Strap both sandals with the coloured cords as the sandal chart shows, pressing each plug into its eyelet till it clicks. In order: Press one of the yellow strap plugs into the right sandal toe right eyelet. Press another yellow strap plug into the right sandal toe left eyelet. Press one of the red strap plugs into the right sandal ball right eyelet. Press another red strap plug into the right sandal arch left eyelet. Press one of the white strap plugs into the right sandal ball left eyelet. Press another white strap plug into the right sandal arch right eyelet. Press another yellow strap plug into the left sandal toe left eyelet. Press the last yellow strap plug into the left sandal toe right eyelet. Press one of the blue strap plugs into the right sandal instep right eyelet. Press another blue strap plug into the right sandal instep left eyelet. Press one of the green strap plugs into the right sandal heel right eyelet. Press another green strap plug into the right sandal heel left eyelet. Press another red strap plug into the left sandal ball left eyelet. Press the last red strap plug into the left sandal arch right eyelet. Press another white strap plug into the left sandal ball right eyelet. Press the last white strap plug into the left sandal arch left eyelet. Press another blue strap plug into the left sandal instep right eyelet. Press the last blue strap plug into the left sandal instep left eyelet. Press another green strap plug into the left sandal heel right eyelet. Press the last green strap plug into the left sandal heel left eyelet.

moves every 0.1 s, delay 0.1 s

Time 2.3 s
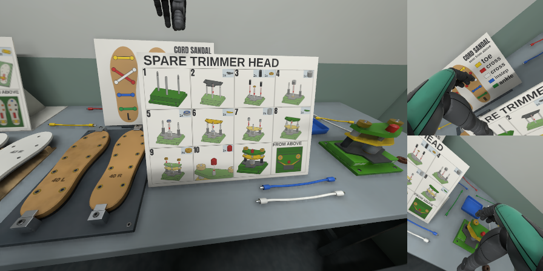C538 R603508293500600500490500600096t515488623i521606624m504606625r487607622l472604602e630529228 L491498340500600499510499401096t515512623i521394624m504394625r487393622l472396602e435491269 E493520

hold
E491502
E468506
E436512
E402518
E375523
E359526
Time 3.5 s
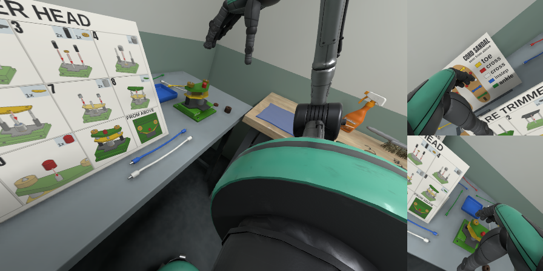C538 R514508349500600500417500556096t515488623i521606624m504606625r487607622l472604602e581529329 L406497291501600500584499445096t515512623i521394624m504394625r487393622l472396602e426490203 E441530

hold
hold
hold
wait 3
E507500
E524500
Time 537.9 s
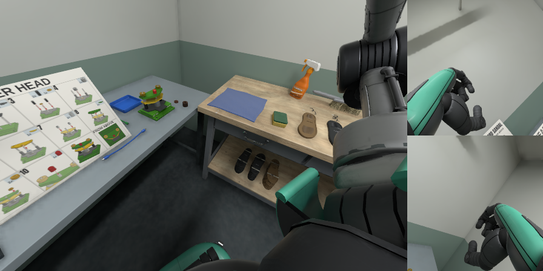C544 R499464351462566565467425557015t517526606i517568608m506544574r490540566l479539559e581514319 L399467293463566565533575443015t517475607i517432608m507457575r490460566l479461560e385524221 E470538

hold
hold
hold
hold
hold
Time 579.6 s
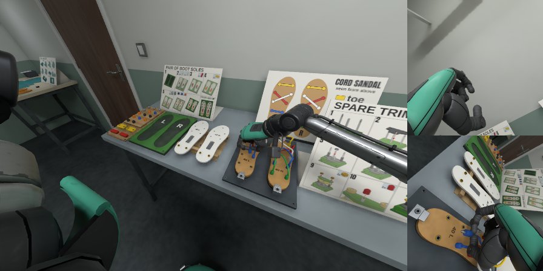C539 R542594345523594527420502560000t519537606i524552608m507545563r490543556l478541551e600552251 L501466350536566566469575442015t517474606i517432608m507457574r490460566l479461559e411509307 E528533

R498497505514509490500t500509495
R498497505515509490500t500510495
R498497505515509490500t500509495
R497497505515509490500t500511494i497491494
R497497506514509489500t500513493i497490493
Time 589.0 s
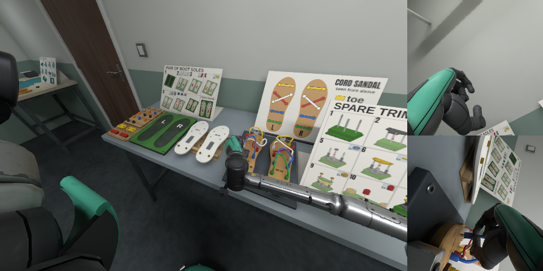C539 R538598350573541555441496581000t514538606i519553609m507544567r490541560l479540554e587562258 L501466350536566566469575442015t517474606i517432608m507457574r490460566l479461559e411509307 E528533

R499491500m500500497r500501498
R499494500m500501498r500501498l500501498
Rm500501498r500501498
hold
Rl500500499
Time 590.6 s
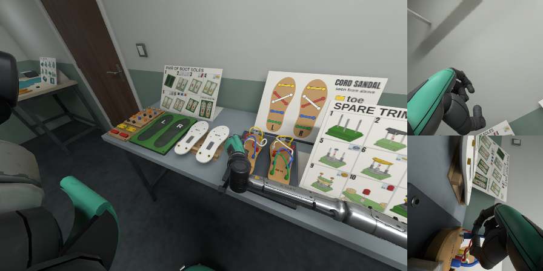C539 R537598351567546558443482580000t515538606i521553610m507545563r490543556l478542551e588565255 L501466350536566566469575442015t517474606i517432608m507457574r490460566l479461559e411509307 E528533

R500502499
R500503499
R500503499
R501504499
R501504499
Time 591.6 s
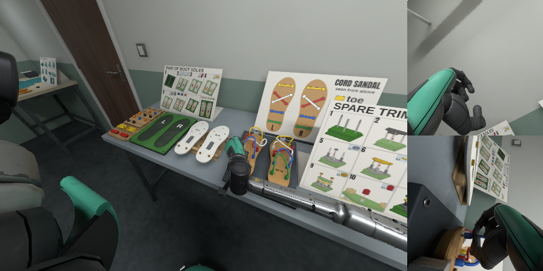C539 R537600350567546559442482580000t514538606i519553609m507545563r490543556l478542551e588566255 L501466350536566566469575442015t517474606i517432608m507457574r490460566l479461559e411509307 E528533

R502503500
R502505500
R502507500
R502508500
R502509500
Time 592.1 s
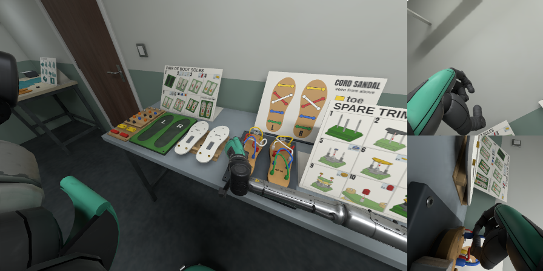C539 R537600350567545559442482580000t514538606i519553609m507545563r490543556l478542551e588566255 L501466350536566566469575442015t517474606i517432608m507457574r490460566l479461559e411509307 E528533

R502510500
R502511500
R502512500e500501500
hold
hold
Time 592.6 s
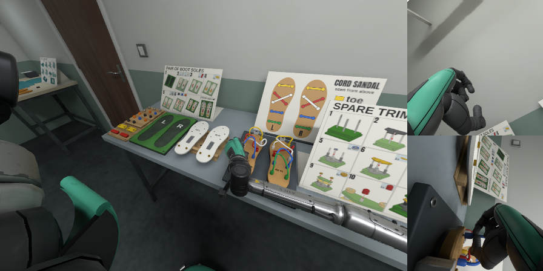C539 R537601351567545559442481579000t514539606i519553609m507545563r490543556l478542551e588566255 L501466350536566566469575442015t517474606i517432608m507457574r490460566l479461559e411509308 E528533

hold
R504510500
R505509500
hold
R505509501
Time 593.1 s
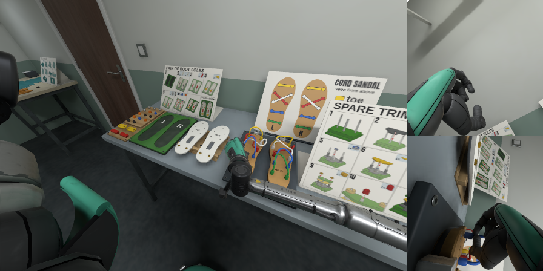C539 R538601350567546559442482580000t514539606i519553609m507545563r490543556l478542551e589566255 L501466350536566566469575442015t517474606i517432608m507457574r490460566l479461559e411509307 E528533

R504508500
R503509499
R503510500
hold
R503511500
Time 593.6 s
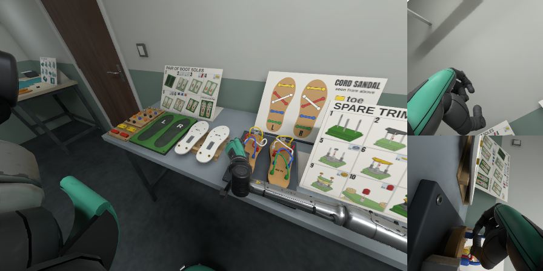C539 R538602350567545559442481579000t514539606i519553609m507545563r490543556l478542551e589566255 L501466350536566566469575442015t517474606i517432608m507457574r490460566l479461559e411509307 E528533

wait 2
R501505500
R500500499
Rt505512493i503487490m500500502r500499502l501499501
R500500499t504502499i500499496m500499506r500498506l501498505
Rt504494502i499508498m500497509r500498505l500499506
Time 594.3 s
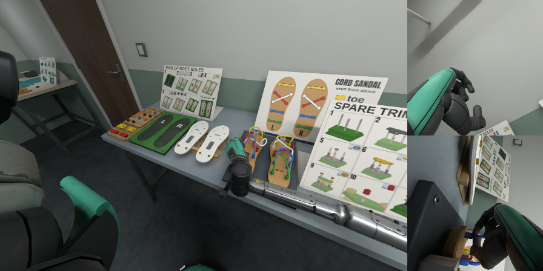C540 R537601350567546559442482580000t514539606i519553609m507545564r490542557l478541551e589566254 L501466350536566566469575442015t517474606i517432608m507457574r490460566l479461559e411509307 E528533

Rt504492502i499509498m499499509r500498507l500499507
Rt504492502i499509500r500499505
Rt504493501i499504501m500500502l501499503
Rt501498500m500501501
R500499500t500498499i500503500
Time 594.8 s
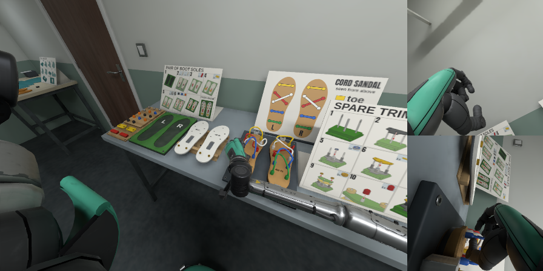C539 R537602350567546558442482580008t519530607i518563608m506543574r490540566l479539560e589566254 L501466350536566566469575442015t517474606i517432608m507457574r490460566l479461559e411509307 E528533

R498497498t498496500i499505500
R496494497t499496500
R494489495t499497500
R494483495
R499477496500501501500e505489502
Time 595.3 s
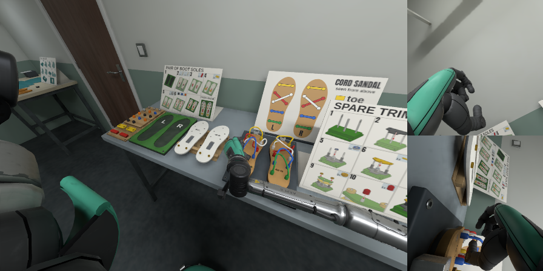C539 R536598348567546559442482580015t517526607i517568608m506544574r490540566l479539560e589565255 L501466350536566566469575442015t517474606i517432608m507457574r490460566l479461559e411509307 E528533

R507472497500501502500
R520467496499503504500
R532465495499504507500
R540466494499505509500
R544469493498506509500e529484479
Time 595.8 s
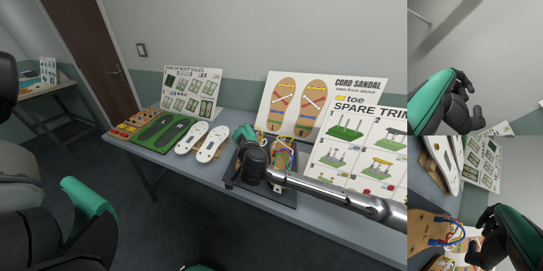C539 R545583346566551556447478582015t517526607i517568608m506544574r490540566l479539560e595559252 L501466350536566566469575442015t517474606i517432608m507457574r490460566l479461559e411509307 E528533

R545471493498506509500e527483478
R545471493498506510500e525484476
R545471493499506510500e523486475
R545471493499506509500e521485475
R545472493498506509500
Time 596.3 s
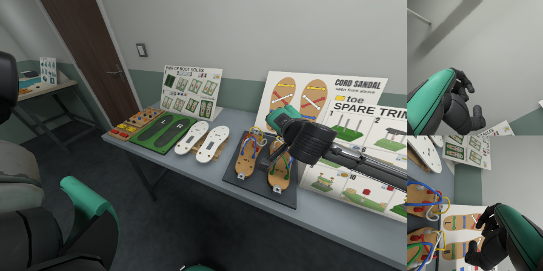C539 R568568342561563548460473587015t517526607i517568608m506544574r490540566l479539560e609552240 L501466350536566566469575442015t517474606i517432608m507457574r490460566l479461559e411509307 E528533

R545470493498506510500
R545471493498506510500
R545471493499505510500
R545471493499506510500
R545471493499506509500
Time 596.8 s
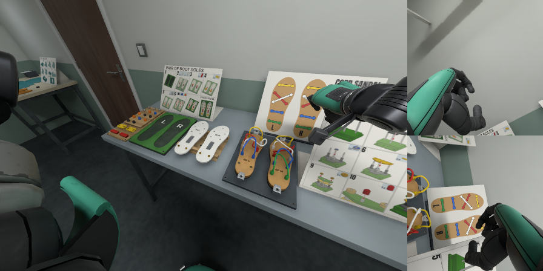C539 R591554338553575540474469592015t517526607i517568608m506544574r490540566l479539560e617545228 L501466350536566566469575442015t517474606i517432608m507457574r490460566l479461559e411509307 E528533

R545471493498506509500e507485484
R546471493498506510500e506485486
R546471493499506510500e504487489
R545472493499505510500
R542473493499505509500
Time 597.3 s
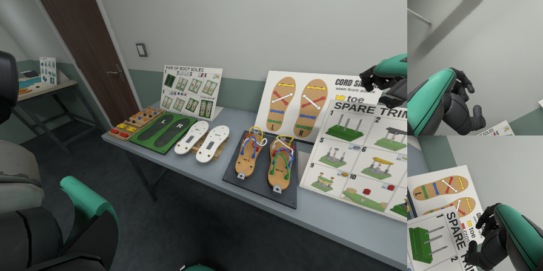C539 R614539333543584533489468594015t517526607i517568608m506544574r490540566l479539560e620538220 L501466350536566566469575442015t517474606i517432608m507457574r490460566l479461559e411509307 E528533

R537476493499505508500
R530480495499504506500
R523486497499503504500
R512492498
R504497499500501501500
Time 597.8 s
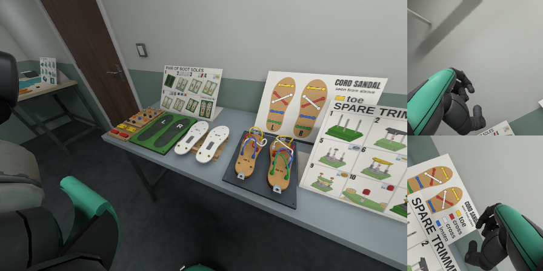C539 R630530331534589529499469595015t517526607i517568608m506544574r490540566l479539560e620534219 L501466350536566566469575442015t517474606i517432608m507457574r490460566l479461559e411509307 E528533

hold
hold
hold
B499497500
B498490500
B496483500
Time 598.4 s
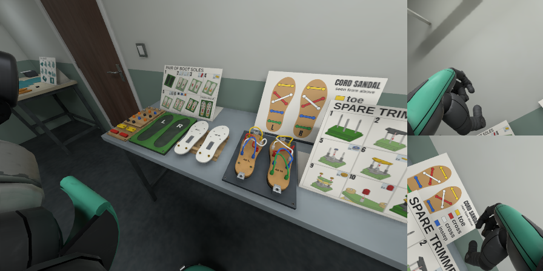C540 R630529330534589529500470595015t517526607i517568608m506544574r490540566l479539560e620534219 L501467350536566566469575442015t517474606i517432608m507457574r490460566l479461559e411509307 E528533

B494476500
B492470500
B491463501
B490458501
B489454501
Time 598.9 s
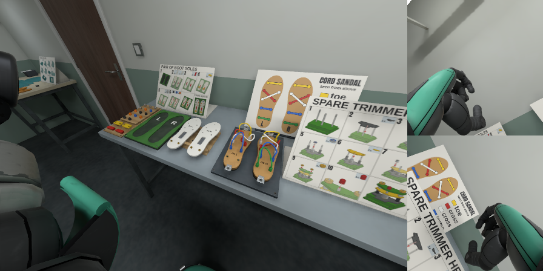C539 R630529330534589529500470595015t517526607i517568608m506544574r490540566l479539560e619534221 L501466350536566566469575442015t517474606i517432608m507457574r490460566l479461559e409509308 E528533

B488450500
B487447500
B486445501
B486445501
B487445501
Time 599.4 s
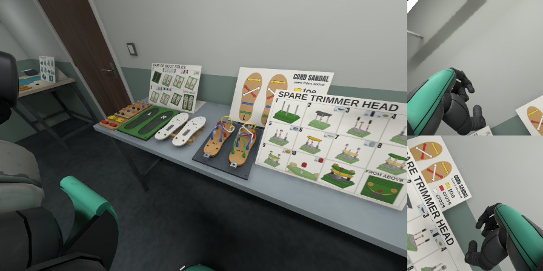C539 R630529330534589529500469595015t517526607i517568608m506544574r490540566l479539560e618534222 L501466350536566566469575442015t517474606i517432608m507457574r490460566l479461559e408509309 E528533

B487446500
B487448500
B488452501
B489456501
B490460500
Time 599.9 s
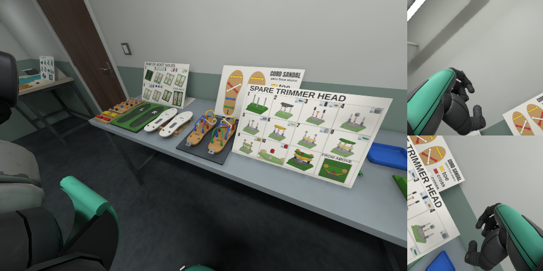C539 R630530330534589529500469595015t517526607i517568608m506544574r490540566l479539560e618534221 L501466350536566566469575442015t517474606i517432608m507457574r490460566l479461559e409509309 E528533

B492466500
B494472501
B495479500
B496486500
B498494500
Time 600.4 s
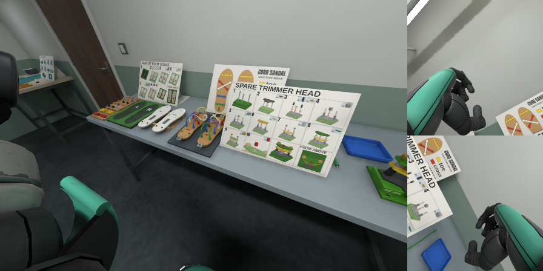C539 R630530330534590529500469595015t517526607i517568608m506544574r490540566l479539560e619534220 L501466350536566566469575442015t517474606i517432608m507457574r490460566l479461559e409509308 E528533

hold
hold
hold
hold
hold
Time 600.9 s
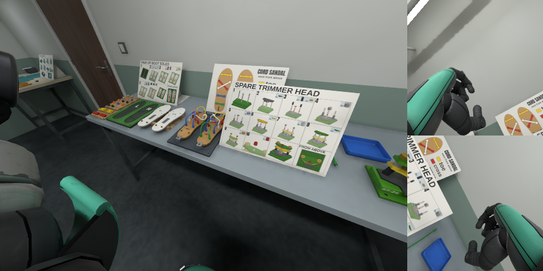C539 R630529330534589529500470595015t517526607i517568608m506544574r490540566l479539560e621534219 L501466350536566566469575442015t517474606i517432608m507457574r490460566l479461559e411509306 E528533

hold
hold
hold
hold
hold
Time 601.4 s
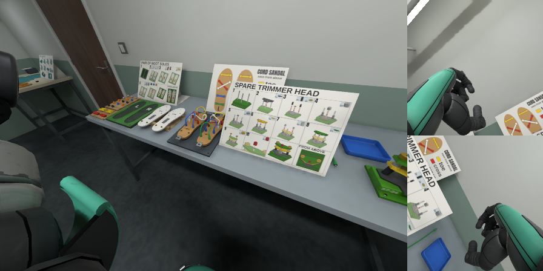C539 R630529330534589529500469595015t517526607i517568608m506544574r490540566l479539560e620534219 L501466350536566566469575442015t517474606i517432608m507457574r490460566l479461559e411509307 E528533

E495500
E476498
E445494
E410491
E380488
E364486
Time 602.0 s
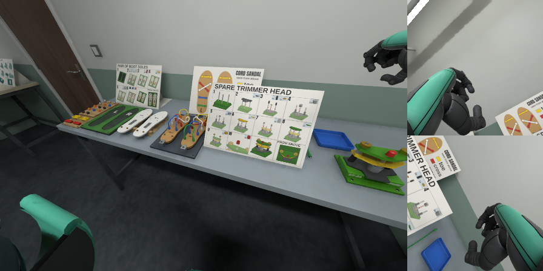C539 R603530357527589536478469593015t517526607i517568608m506544574r490540566l479539560e619534247 L473467346520566573483575436015t517474606i517432608m507457574r490460566l479461559e395509283 E514532

E362485
E376487
E403490
E440494
hold
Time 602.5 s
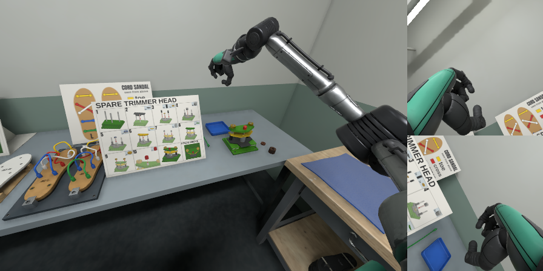C535 R512531391502589545429469564015t517526607i517568608m506544574r490540566l479539560e588535310 L411468308475566571522575438015t517474606i517432608m507457574r490460566l479461559e382510213 E479528

hold
hold
hold
hold
hold
R500512502499498499500
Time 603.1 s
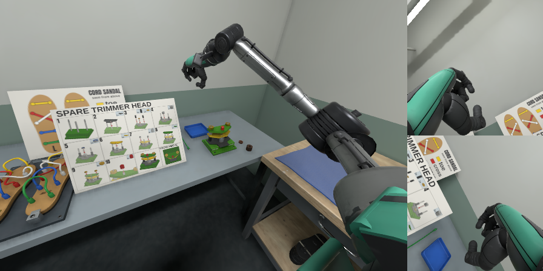C534 R495531391497589545423469556015t517526607i517568608m506544574r490540566l479539560e579536318 L403468299468566568528575441015t517474606i517432608m507457574r490460566l479461559e384511200 E473528

R500527504497496497500
R500542507495494496500
R499549508494493496500
R499553508494493495500
R499553508494493495500
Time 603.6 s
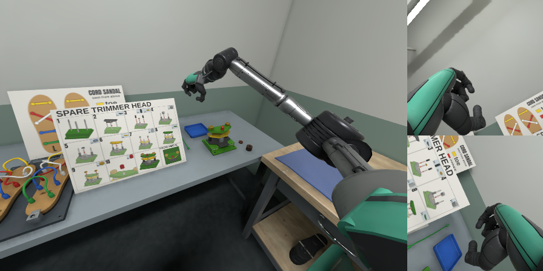C534 R495549394499593538417478551015t517526607i517568608m506544574r490540566l479539560e579541318 L403468299468566568528575441015t517474606i517432608m507457574r490460566l479461559e384511200 E473528

R499553508494493495500
R499553508493493495500e492511501
R499553508494492495500
R499553508494492495500
R498554507494493495500
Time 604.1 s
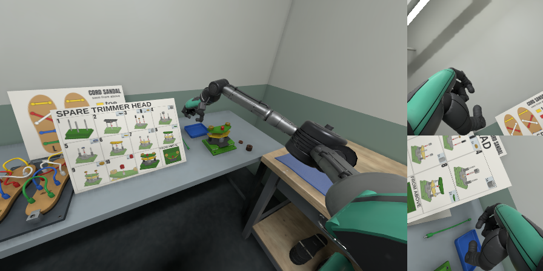C534 R494580398504597526408493540015t517526607i517568608m506544574r490540566l479539560e573549319 L403468299468566568528575441015t517474606i517432608m507457574r490460566l479461559e384511200 E473528

R497552506495494496500
R495549503496495497500
R493544500498497498500
R493535497499499499500
R494525497
